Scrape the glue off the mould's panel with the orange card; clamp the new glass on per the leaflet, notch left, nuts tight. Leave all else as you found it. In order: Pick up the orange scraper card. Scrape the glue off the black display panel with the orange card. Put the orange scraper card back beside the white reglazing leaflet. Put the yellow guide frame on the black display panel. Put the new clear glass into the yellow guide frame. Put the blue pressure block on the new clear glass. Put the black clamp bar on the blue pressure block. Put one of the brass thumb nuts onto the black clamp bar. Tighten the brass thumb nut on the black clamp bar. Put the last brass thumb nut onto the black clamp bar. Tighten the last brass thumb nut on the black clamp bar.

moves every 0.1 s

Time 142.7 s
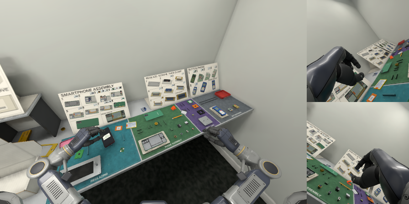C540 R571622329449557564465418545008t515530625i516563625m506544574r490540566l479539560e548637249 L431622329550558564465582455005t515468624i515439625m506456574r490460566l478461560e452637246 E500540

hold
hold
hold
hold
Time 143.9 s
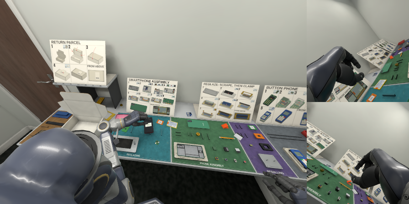C540 R614622273494557582496418557008t515530625i516563625m506544574r490540566l479539560e550637219 L497622351578558526445582482005t515468624i515439625m506456574r490460566l478461560e469637270 E534540

hold
hold
hold
hold
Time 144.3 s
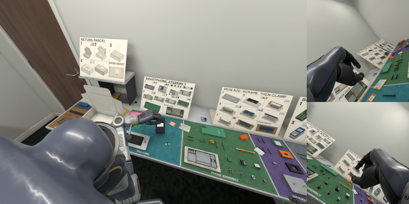C540 R618622260503557582502418557008t515530625i516563625m506544574r490540566l479539560e549637214 L511622351580558517444582488005t515468624i515439625m506456574r490460566l478461560e474637273 E540540

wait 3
Lt500501500i500499500
Lt500508502i499490502
Lt500523502i499474502
Lt500535500i499466500
Lt500534497i501468496
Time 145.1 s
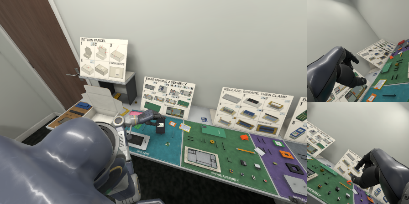C540 R618622260503557582502418557008t515530625i516563625m506544574r490540566l479539560e549637214 L511622351580558517444582488040t515490627i514413628m506456574r490460566l478461560e474637273 E540540

Lt500522496
hold
hold
hold
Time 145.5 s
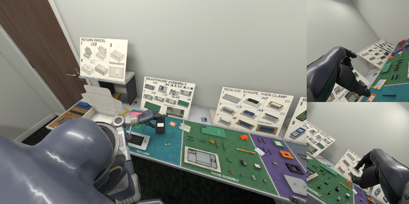C540 R618622260503557582502418557008t515530625i516563625m506544574r490540566l479539560e549637214 L511622351580558517444582488070t515512623i515397625m506456574r490460566l478461560e474637273 E540540

hold
L497499501500495502500t500494502i499502501
L494499504500490504500t500485501i499511501
L492499506500486505500t501484499i500512501
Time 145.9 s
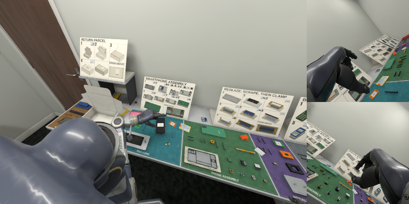C540 R618622260503557582502418557008t515530625i516563625m506544574r490540566l479539560e549637214 L509622353575561525442579482055t515501625i515405626m506456574r490460566l478461560e471637270 E540540

L492500507500484506500t500489496i500511496
L492501508499483506500t500491491i500510489
L491501508499483506500t501489485i501512483
L491502508499483506500t501490487i501510487
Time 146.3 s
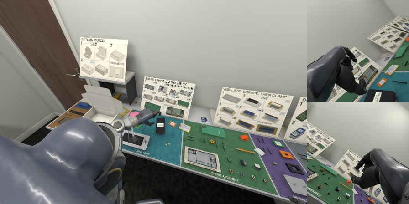C540 R618622260503557582502418557008t515530625i516563625m506544574r490540566l479539560e549637214 L505623357561568541441573466031t516486612i516422611m506456574r490460566l478461560e461636261 E540540

L491503509498483506500t501489492i502509494
L491503509498483506500t500494497i501503499m500500499r500500499
L491503509498483506500t500496499i500503500m499500500r500500499
L491504509497483506500t500496499i501506498m500500499l501500499
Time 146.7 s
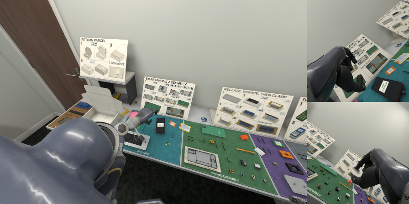C540 R618622260503557582502418557008t515530625i516563625m506544574r490540566l479539560e549637214 L501625362542575551445566448020t516478607i517428608m506456574r490460566l478461559e454634254 E540540

L491505510496483505500t501490497i502512495m500500497r500500497l501500497
L491506510496483505500t500502500i500501500m501500500r500500501l500500501
L491506510496483505500t500503501i499495502m500500502l500500501
L491506511496483505500i499494502m500500502r500500502
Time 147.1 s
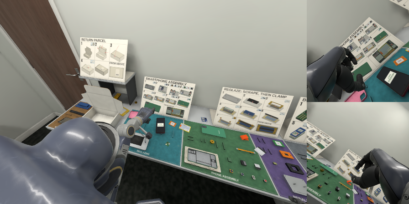C540 R618622260503557582502418557008t515530625i516563625m506544574r490540566l479539560e549637214 L497628367523581554456558432018t517477606i517430607m506457574r490460566l479461559e454634254 E540540

L491506511496483504500
L490507511495483504500
L489507511494483504500
L489507512494483503500
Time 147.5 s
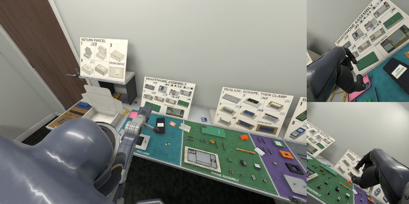C540 R618622260503557582502418557008t515530625i516563625m506544574r490540566l479539560e549637214 L492632372505586551472550418019t517477607i517429607m506457574r490460566l479461559e459635258 E540540

L490508512494483503500
L490508512494483503500
L490508512494483502500
L490508512494483502500
